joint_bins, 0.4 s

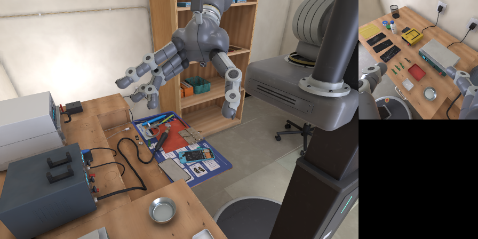R joints -72 2 -4 145 71 54 -61, 22 435 492, -54 57 -62, 72 69 0, 119, tips 0 -75 176, 30 125 157, 0 67 178, -30 125 157. Torso joints 880. Camera -265 602 662, 75 -39 -53, -48 -88 -4

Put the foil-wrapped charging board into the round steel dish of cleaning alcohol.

153 151 111 133 122 133 98 149 128 135 127 128 128 128 128 116 128 128 128 128 128
